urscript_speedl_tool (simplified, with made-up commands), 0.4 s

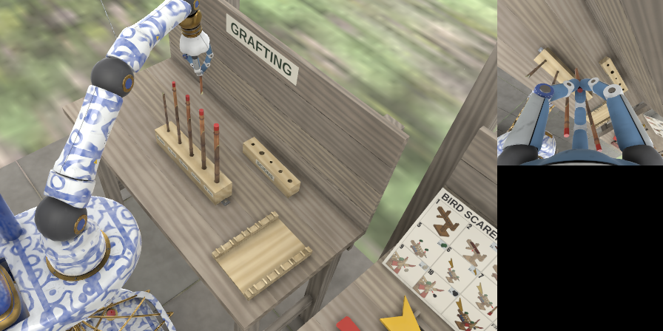R -108 965 1155, 12 99 9, 86 -5 -50, 2, tips 0 -9 146, 7 4 146, -8 5 146. Base. Camera 2067, 3 78 63, 100 -4 0

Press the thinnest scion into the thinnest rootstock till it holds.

speedl(in_tool([-0.079, -0.173, -0.085, 0.01, -0.04, 0.08]), a=5)
rq_move(235)
set_thumb([0.000, 0.000, 0.000])
set_index([0.000, 0.000, 0.000])
set_middle([0.000, 0.000, 0.000])
set_base([0.000, 0.000, 0.000])
